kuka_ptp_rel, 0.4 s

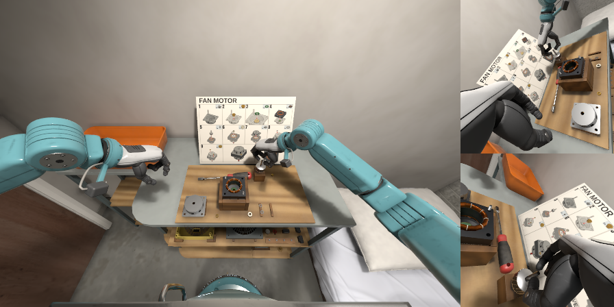R joints 50 33 -46 99 53 -70 0, 529 -124 107, 0 0 -100, 71 71 0, 7, tips 18 31 106, 18 63 108, 6 44 74. L joints 62 70 -56 136 68 -64 24, 398 207 202, 0 0 -100, -77 64 0, 12, tips 15 -27 125, 15 -66 126, 6 -43 74. Torso joints 320. Base. Head 0 47. Camera 143 0 575, 68 0 -73, 0 -100 0

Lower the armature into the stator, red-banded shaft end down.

R: PTP_REL {A1 -0.24, A2 -0.06, A3 -0.09, A4 -0.06, A5 -0.21, A6 0.25, A7 -0.01}
R: GRIP(5.9)
R: SET_thumb({thumb_x -0.1, thumb_y 2.5, thumb_z 0.0})
R: SET_index({index_x 0.0, index_y -2.6, index_z 0.0})
L: GRIP(12.8)
